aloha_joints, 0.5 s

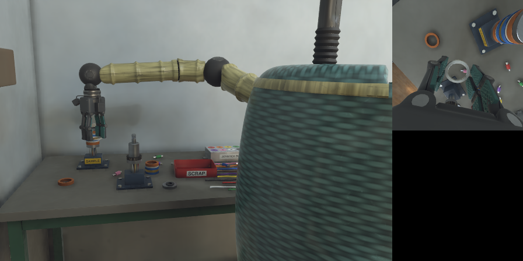R joints 110 29 71 76 109 86 -137, 886 -138 171, -1 0 -100, 1 -100 0, 52. Torso joints 608. Base. Camera -58 634 433, 52 -83 -20, -85 -53 3
[1.916, 0.508, 1.245, 1.330, 1.908, 1.507, -2.389, 0.46, 0.608, 0.000, 0.000, 0.000]

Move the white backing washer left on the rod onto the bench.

[1.801, 0.498, 1.199, 1.332, 1.834, 1.370, -2.380, 0.43, 0.608, 0.000, 0.000, 0.000]
